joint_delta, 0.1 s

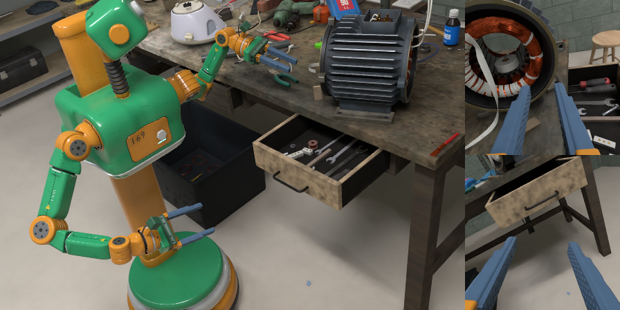R joints 16 49 -37 103 -54 48 -55, 339 -17 53, 15 97 -20, 84 -23 -49, 64. L joints -47 32 112 128 -81 74 -21, 233 451 261, 93 24 -28, 20 -97 -17, 29. Torso joints 527. Camera 1176 -465 932, -66 46 -59, 65 74 -16

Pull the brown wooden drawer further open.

R575479408531418417691497 L528494438486416431557493
